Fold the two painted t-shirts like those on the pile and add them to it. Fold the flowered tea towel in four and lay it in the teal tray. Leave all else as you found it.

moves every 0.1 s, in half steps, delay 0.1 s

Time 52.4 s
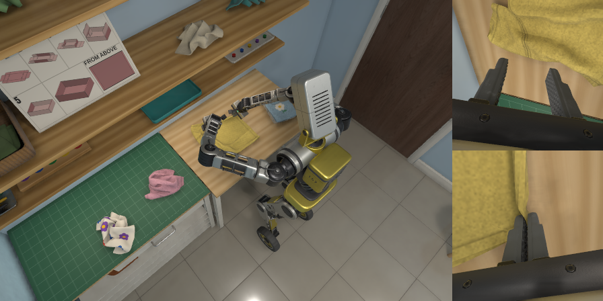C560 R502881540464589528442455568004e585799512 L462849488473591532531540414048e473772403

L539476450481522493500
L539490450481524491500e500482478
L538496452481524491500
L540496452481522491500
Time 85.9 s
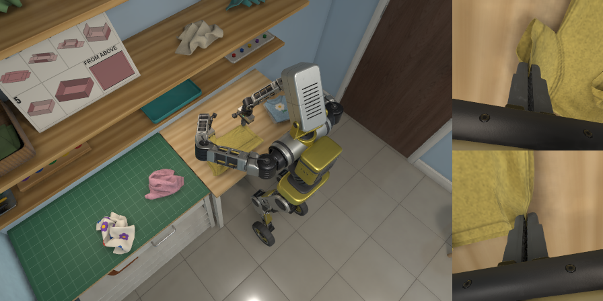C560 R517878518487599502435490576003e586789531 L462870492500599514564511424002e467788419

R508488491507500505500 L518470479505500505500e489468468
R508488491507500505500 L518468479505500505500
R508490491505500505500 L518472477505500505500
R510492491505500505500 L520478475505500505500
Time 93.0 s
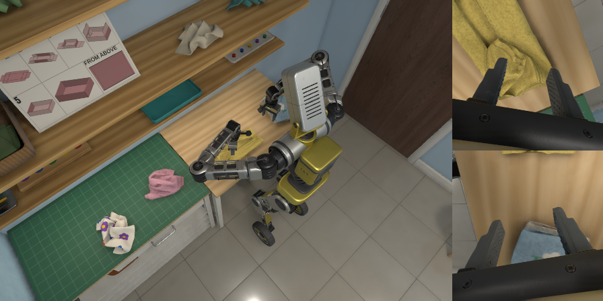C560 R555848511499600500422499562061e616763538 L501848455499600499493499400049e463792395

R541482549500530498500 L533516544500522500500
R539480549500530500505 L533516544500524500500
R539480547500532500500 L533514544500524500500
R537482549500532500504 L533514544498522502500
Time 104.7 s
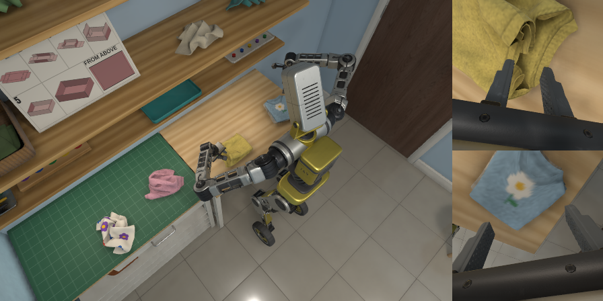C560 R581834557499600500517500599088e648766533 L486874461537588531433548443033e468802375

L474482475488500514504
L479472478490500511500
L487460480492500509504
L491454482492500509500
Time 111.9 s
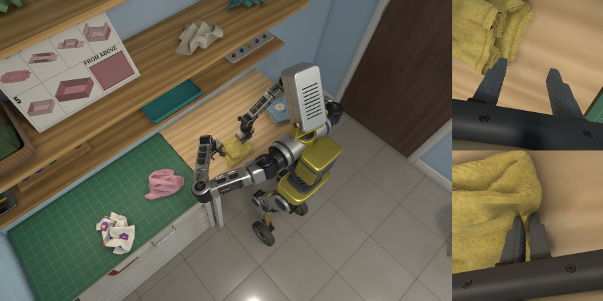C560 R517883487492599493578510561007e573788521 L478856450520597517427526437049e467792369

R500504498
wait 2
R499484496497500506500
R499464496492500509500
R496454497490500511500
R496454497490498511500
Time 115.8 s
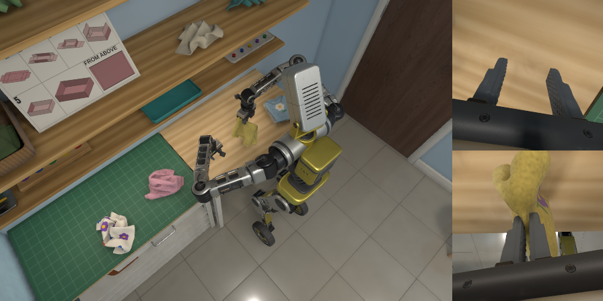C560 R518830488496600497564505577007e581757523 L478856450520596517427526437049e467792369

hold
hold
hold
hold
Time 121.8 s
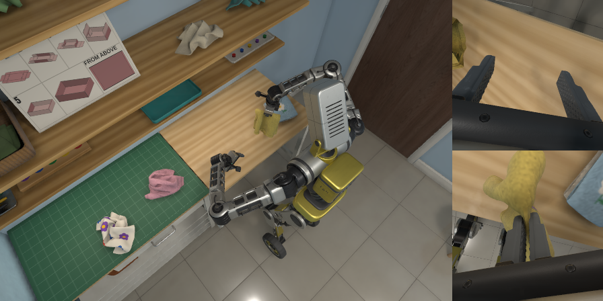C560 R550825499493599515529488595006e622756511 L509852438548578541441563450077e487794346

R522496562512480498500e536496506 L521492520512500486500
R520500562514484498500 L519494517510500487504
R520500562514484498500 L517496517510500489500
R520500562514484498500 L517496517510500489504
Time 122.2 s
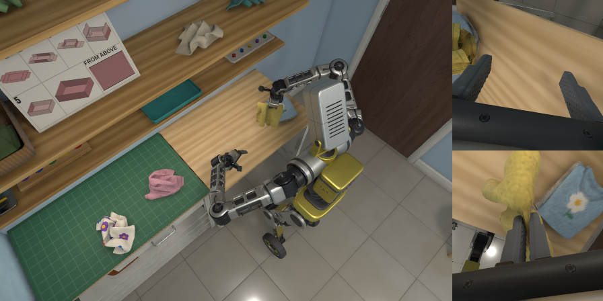C560 R555824513491597523514478597006e630756513 L513851443556568548448574456084e487797346

R520502562516484499500 L519494517510500489500
R518502562516484499500 L519496517508500489503
R519500560514484498500 L519496517508500489500
R519500560514484498500 L519494517510500489504
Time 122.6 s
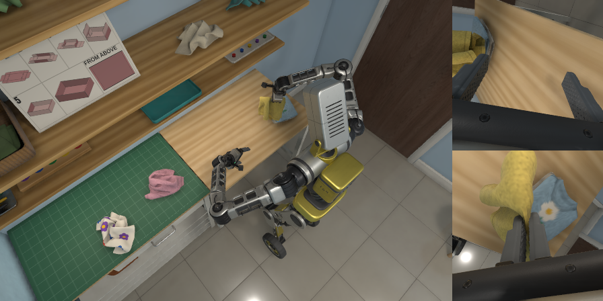C560 R559824527489594533502467595006e636757514 L517850446561560552455580461091e487799348

R520502562516484499500 L517494517510500489500
R520502562516484499500e526502500 L517494517508500489504
R518500562514484498500 L519496517508500489500
R517498559514484498500 L519496517510500489503
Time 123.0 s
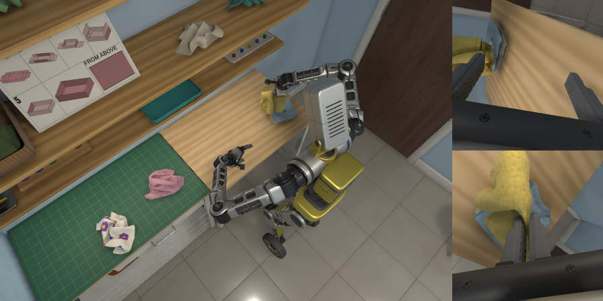C560 R564825540485590541490457590006e642759514 L521849450566551556461586467099e487802350

R519502560514484498500 L519496517510500489500e507526507
R521502560516484499500 L519494517510500489504e513538506
R519500560516484499500 L517494517508500489500e517544505
R517500559514484498500 L517494517508500489504e519546505
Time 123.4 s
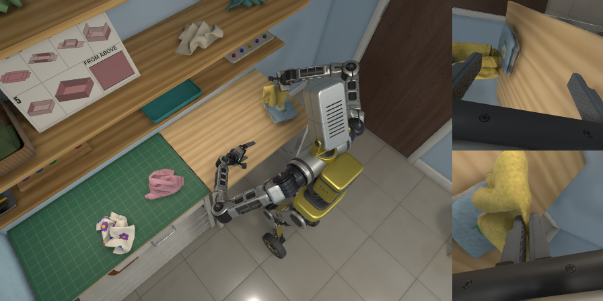C560 R568825553481585549479448582006e648761515 L526847454570541559468591473106e489808351

R519502560514484498500 L517496517510500491500e521546506
R517500557514484498500 L516496515510500491500e521542506
R511498534 L511496508e514526502
R504498511504498501500 Le504508501
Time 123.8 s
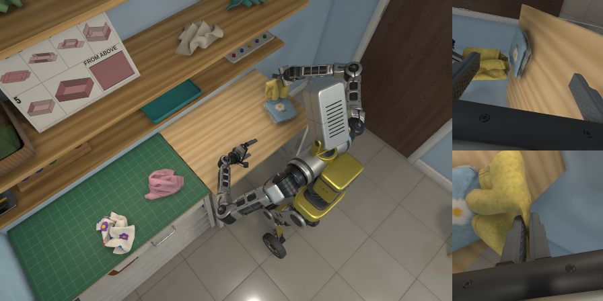C560 R572825566476580555468439573006e652763515 L529846458572532561475595480110e493818353

R500498500502500500500
R500500500
hold
hold
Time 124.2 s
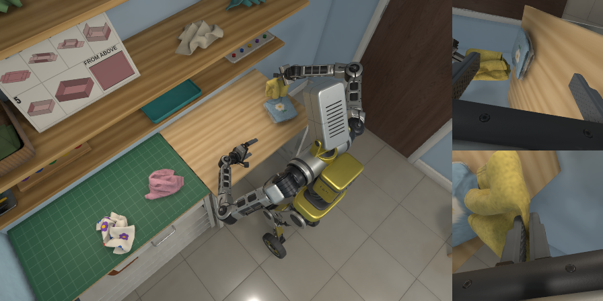C560 R572825568475579556468438572006e652764515 L530846458573531561476595480110e494819353

L498500502
hold
hold
hold
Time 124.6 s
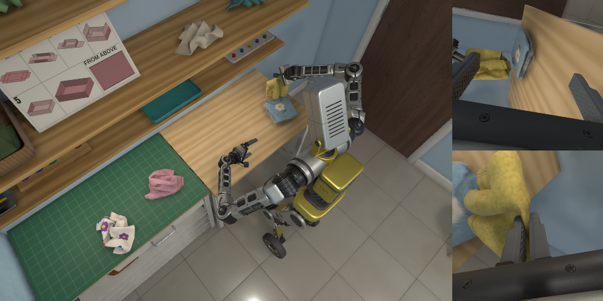C560 R572825568475579556468438572006e652764515 L530846458572531561476595480110e494819353

hold
hold
hold
hold
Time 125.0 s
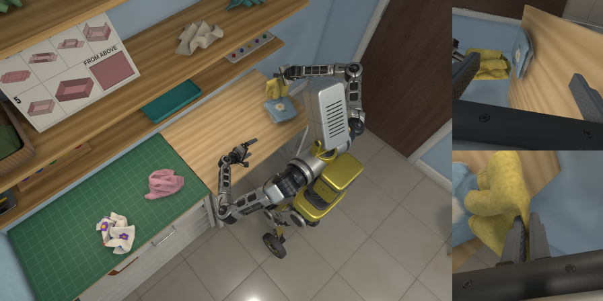C560 R572825568475579556468438572006e652764515 L530846458572531561476595480110e494819353

hold
hold
hold
hold
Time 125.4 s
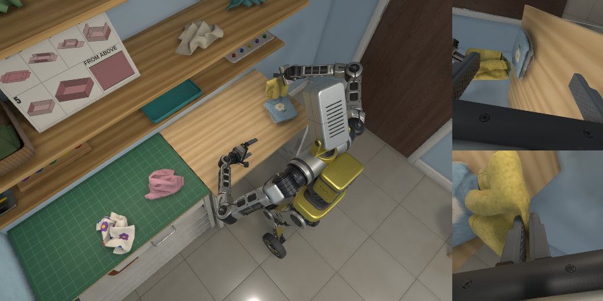C560 R572825568475579556468438572006e652764515 L530846458573531561476595480110e494819353

hold
hold
hold
hold
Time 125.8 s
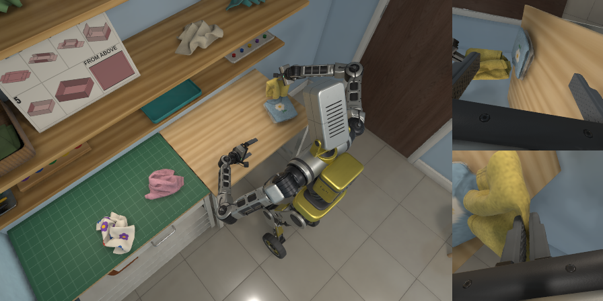C560 R572825568475579556468438572006e652764515 L530846458573531561476595480110e494819353

hold
hold
hold
hold
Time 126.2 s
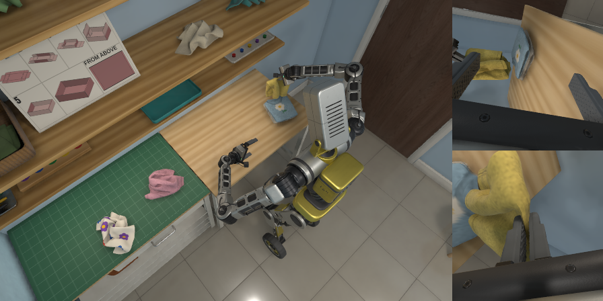C560 R572825568475579556468438572006e652764515 L530846458572531561476595480110e494819353

hold
hold
hold
hold
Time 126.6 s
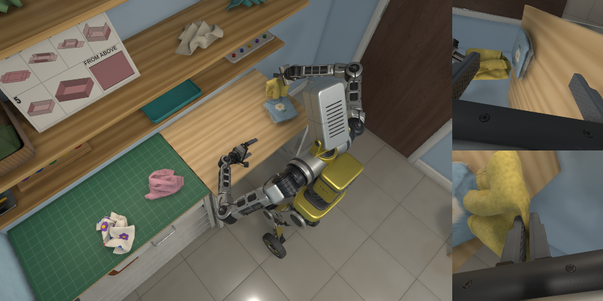C560 R572825568475579556468438572006e652764515 L530846458572531561476595480110e494819353

R497510508
R493522515
R491528517
R491526517
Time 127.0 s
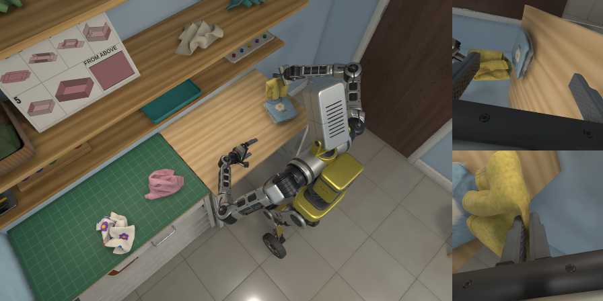C560 R572826569475579556468438572006e651765515 L530846458572531561476595480110e494819353

R491526517
R494526513
R501524496
R510522477e520520501
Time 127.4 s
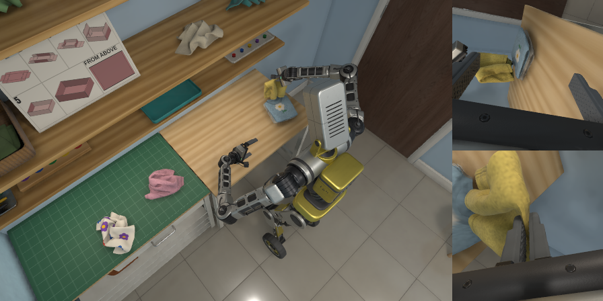C560 R570833573475579556468438572006e647767516 L530846458572531561476595480110e494819353

R515522470502500502500
R515522470
R513522468 L500502500500500498500
R513524468502500500500
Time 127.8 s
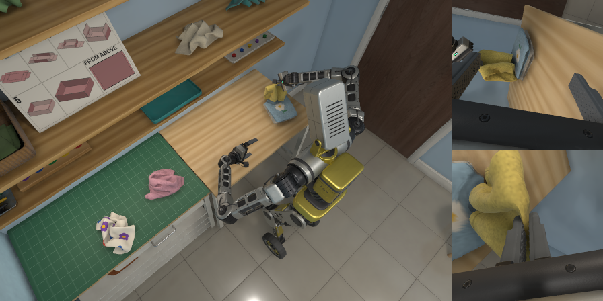C560 R572838567474578557468437571006e652771516 L530846458572531561476595480110e494819353

R513524472
R512524476
R510522477
R512524478
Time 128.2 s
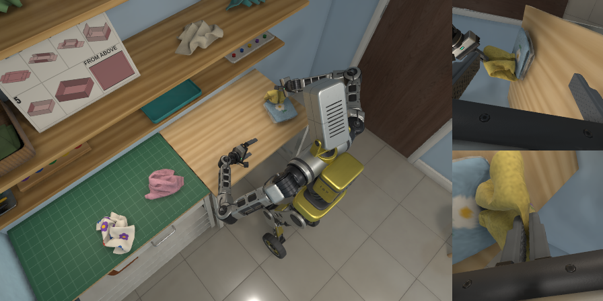C560 R575843561474577558468437571006e655773516 L530846458573531561477595480110e494819353

R512524478502500500500
R512522478
R510522475
R510524475500500500490
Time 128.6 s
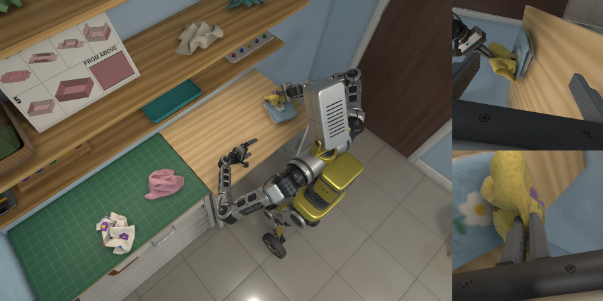C560 R577848556474577558468436570006e657775516 L530846458573531561477595480110e494819353

R510526475
R512530474502500500500
R513530472
R513530472502500500500
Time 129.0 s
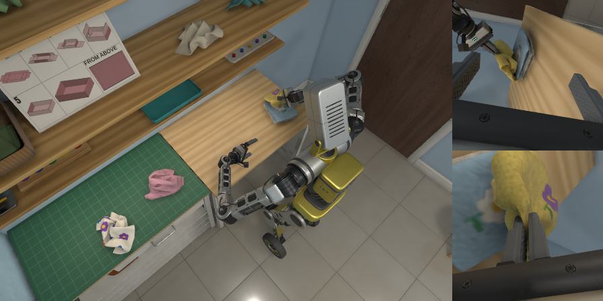C560 R580854550474576559469435570005e658778516 L530846458573531561477595480110e494819353

R510530473
R512532474502500502500
R513528472
R512526474502500500500e509522497
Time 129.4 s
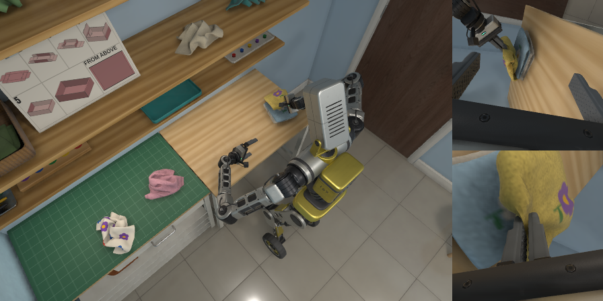C560 R582861544473576560469434569005e659782515 L530846458573531561477595480110e494819353

R512524474502500500500
R510524475502500500500
R507514485502498500500
hold
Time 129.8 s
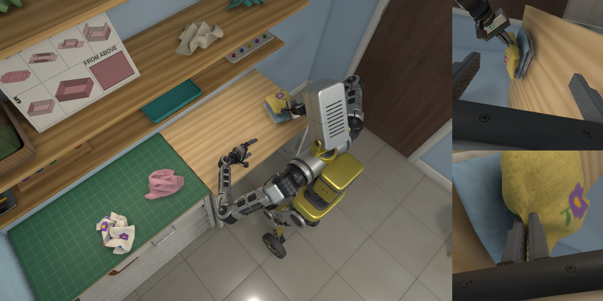C560 R585865539473575561470434568005e661787515 L530846458573531561477595480110e494819353

R500500500
hold
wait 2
R503506494
R506510487
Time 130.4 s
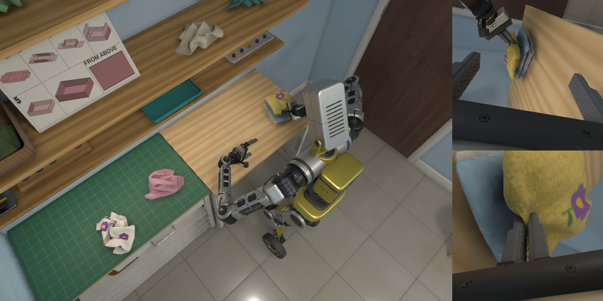C560 R585867538472574561469433568005e661787515 L530846458573531561477595480110e494819353

R507512483
R507512483
R503514482e474484508
R506512487e453454515
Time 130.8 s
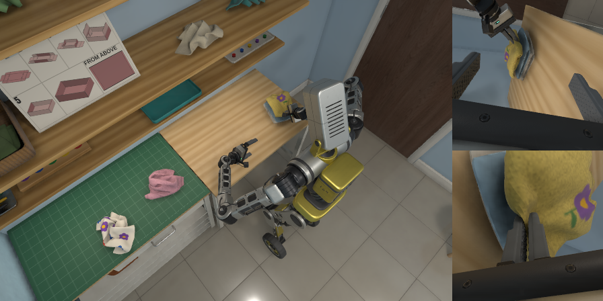C560 R587870534472574561469433568005e661789515 L530846458573531561477595480110e494819353

R507504495e464466508
R504502499
hold
hold
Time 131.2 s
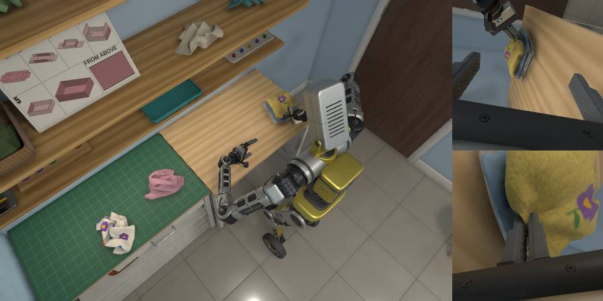C560 R588871533472574561469433568005e655782516 L530846458573531561477595480110e494819353

hold
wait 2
R501500494498500500500
R500500490496500497500e504506499
R500500488496500497500e504508499
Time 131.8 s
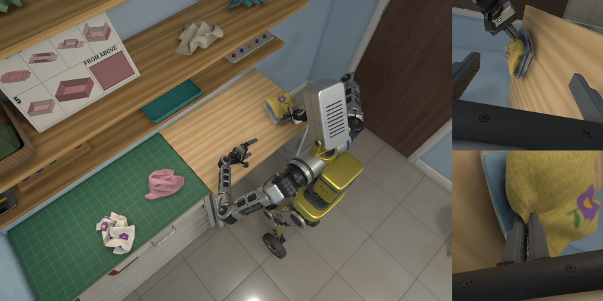C560 R588871532472575560469434568005e655782516 L530846458573531561477595480110e494819353

R502500488496500499510e509508497
R501498492496500499508e509506497
R501496494498500498516e512506498
R501496496498500498500e509508497
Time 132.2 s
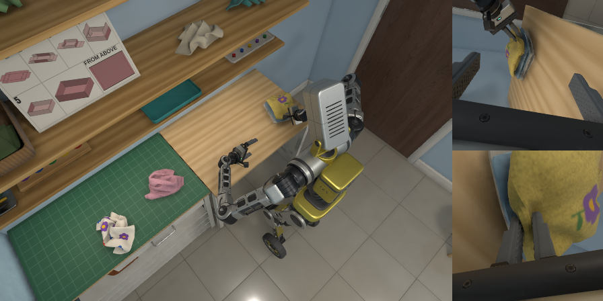C560 R588870530474577558468436570013e657784516 L530846458573531561477595480110e494819353

R503494494496500499520e511506496 L500500500
R507484485492500497500e525502494
R510472473490500496506e532500491
R515468470488500496500
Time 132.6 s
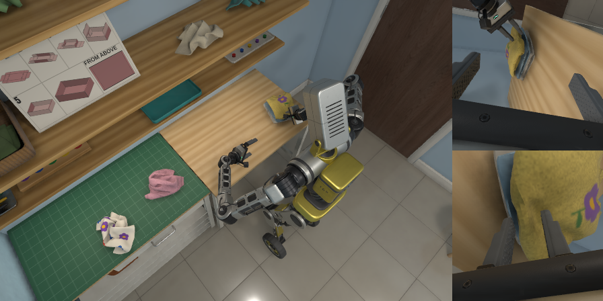C560 R589868528475580555467440573039e660785515 L529846458573531561477595480110e494819353

R512466474487500494509
R497460491485500492500
R482456511483500491510
R474454520481500491500
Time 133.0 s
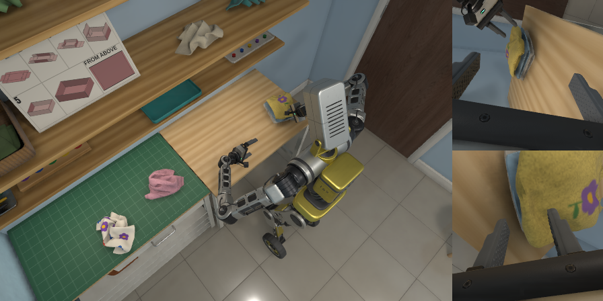C560 R590859524479586546464449578058e665782514 L530846458573531561477595480110e494819353

R474452520481500491510
R474450520481500491500
R474450520481500493509
R474452520481502493500
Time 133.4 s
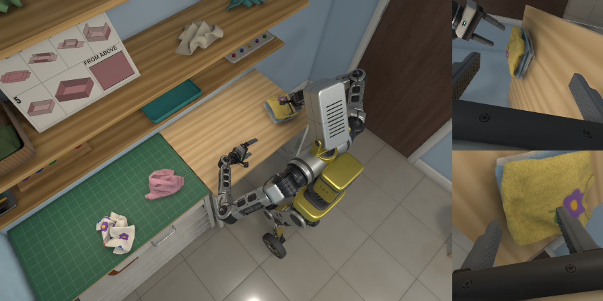C560 R584849529485593534461463585077e661775515 L530846458573531561477595480110e494819353

R472452520481500491508e467470505
R468454521481500491500
R466458525483500493509
R463462526485500493500
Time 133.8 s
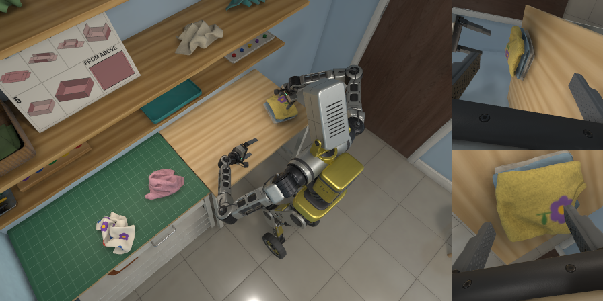C560 R578839533491598520460478589094e654769516 L530846458573531561477595480110e494819353

R463462526485500493508
R463460526485500493500
R463460528485500493508
R463460528485500492500
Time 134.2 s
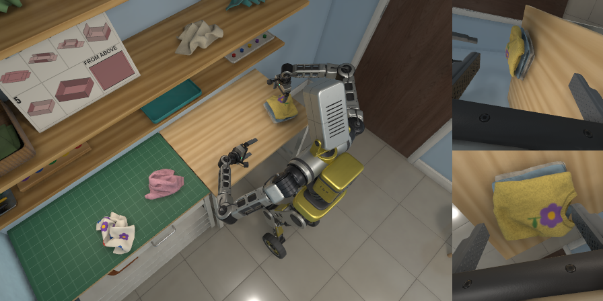C560 R570830539496600508459491591110e643767517 L530846458573531561477595480110e494819353

R466464525487500492500
R477478515492500497500
R493492505
hold
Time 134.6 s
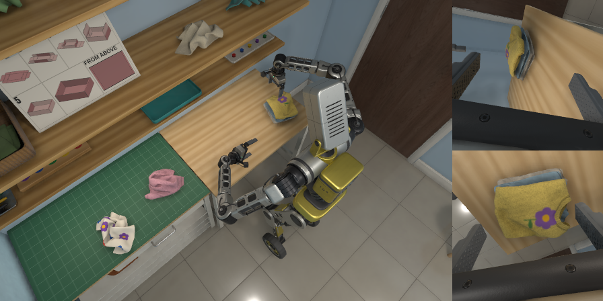C560 R564824543500600500459500591110e630766516 L529846458573531561477595480110e494819353

hold
R530510503500508510500
R562518506499516518500
R578520507498520522500
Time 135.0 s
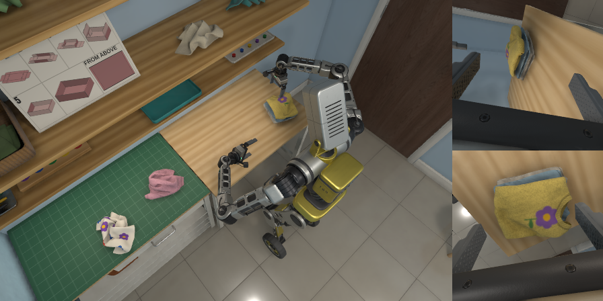C560 R568825544495600500462498593110e635766516 L529846458573531561477595480110e494819353

R574520504498520522497
R570520503496520522500
R572520504496520522500
R574520506498518522500
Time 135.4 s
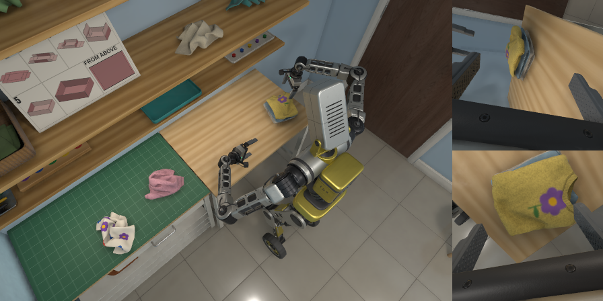C560 R582829544481598501475495597107e659771515 L529846458573531561477595480110e494819353

R574520506499518520500
R572518506497518520500
R572518506496520522500
R574518506498520522497
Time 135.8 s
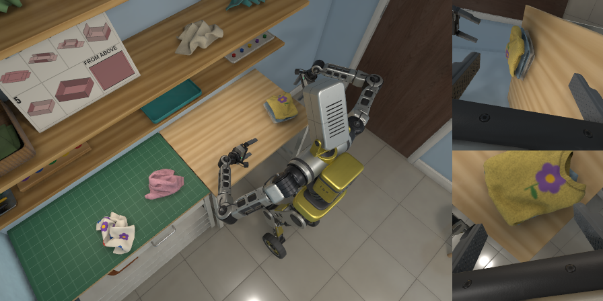C560 R600833546464593504492493599107e679777507 L529846458573531561477595480110e494819353

R570520505498518522500
R550522504500510526500
R532526505499504528500
R523528506501502531500
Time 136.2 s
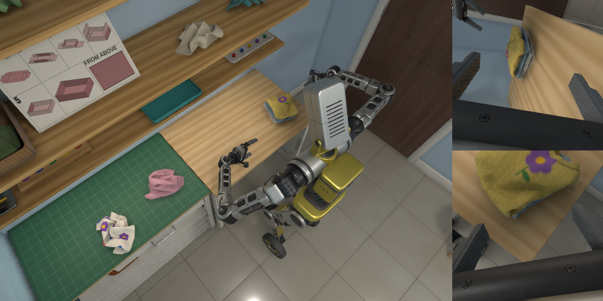C560 R613838547447585508504494600104e694782495 L530846458573531561477595480110e494819353

R523528506501504531500
R526528504501504531503e519512473
R524526504501502531500e514514478
R523524506501502531500
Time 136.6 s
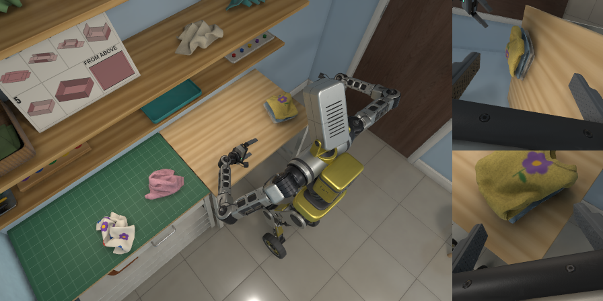C560 R618844548430570510508495600107e699784489 L530846458573531561477595480110e494819353

R523524506501502531500
R526526504503502531500
R524526504503502531500e494500509
R523524506501502531500e484494522
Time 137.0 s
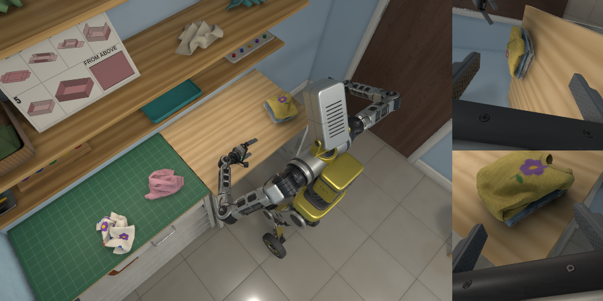C560 R623849549417555511511496599107e700786487 L529846458573531561477595480110e494819353

R525524506501502531500e474494532
R525522506503504533500
R527522506503504533500
R527522508503504531500
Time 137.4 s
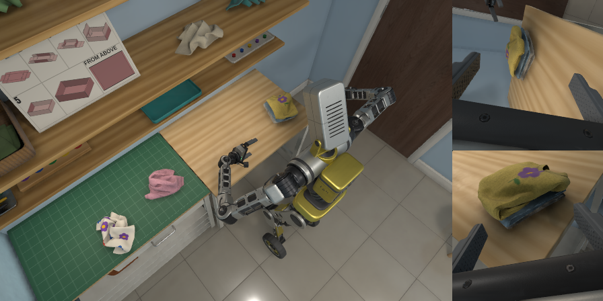C560 R630855550406531514514498599107e695785494 L530846458573531561477595480110e494819353

R527522510503504531503e442538543
R527522510503504531500e448562530
R526522504501504529500e457570517
R516514501501502518500
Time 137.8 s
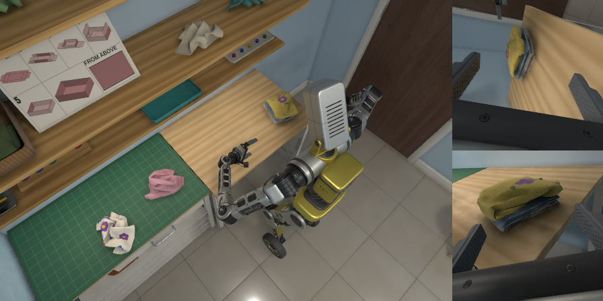C560 R636860552402509516516499599110e683793503 L530846458573531561477595480110e494819353

hold
hold
hold
R473490502497500493493
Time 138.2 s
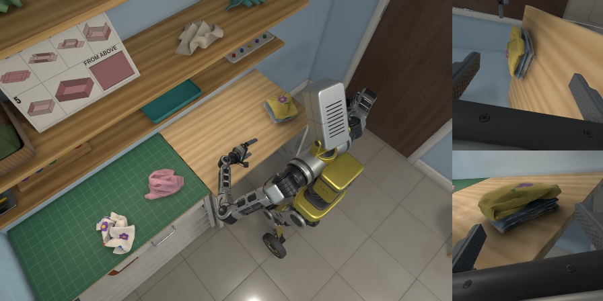C560 R637861552402504517517500599110e679799504 L530846458573531561477595480110e494819353

R445480503496500485486e537454486
R435472504497500481500e544454479
R436472506497500481493e536464479
R436474506497500481500
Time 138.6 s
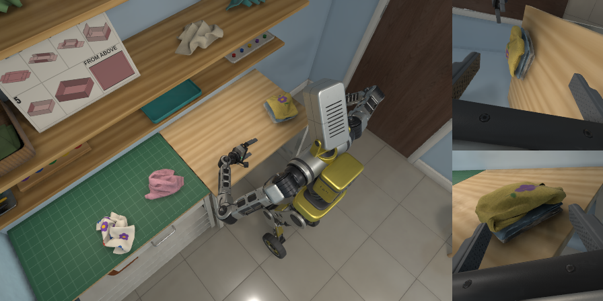C560 R626857553402514517517500599089e685792502 L530846458573531561477595480110e494819353

R436474506497500481494
R436472506497500481500
R436476506497500481494
R438490506497500483500
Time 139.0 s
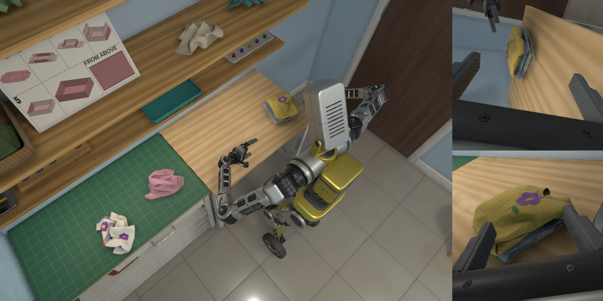C560 R612851554405528516517500599077e689787499 L530846458573531561477595480110e494819353

R438504508498500488495
R438512508498500489500
R438512508498500489494
R438512508498500488500
